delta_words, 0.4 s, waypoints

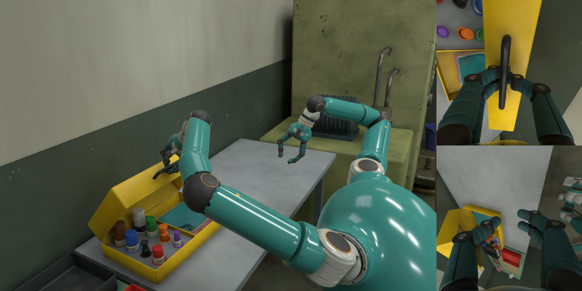R 238 557 1250, -46 89 1, 77 40 -49, 28, tips 0 -23 145, 12 22 147, -12 22 146. L -204 487 1066, -55 76 35, -65 -65 40, 0, tips 0 -2 141, 12 -6 145, -12 -6 145. Base. Camera 1643, -2 37 93, 100 6 0

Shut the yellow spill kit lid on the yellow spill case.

R right 1 close 1t500500500i500500500m500501500 L right 6 near 4 tipaway 0t500488492i500514492m500514493 B500500500
